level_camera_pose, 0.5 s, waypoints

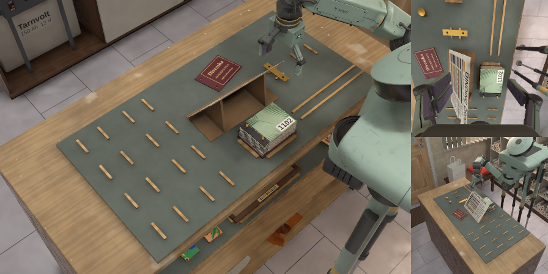R 205 978 1000, 0 100 0, 69 -1 -73, 108. Base. Camera 1198, -1 80 60, 100 1 0
R551745500500600500569499427108 B500500500

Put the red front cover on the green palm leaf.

R528753519500600500575500434108
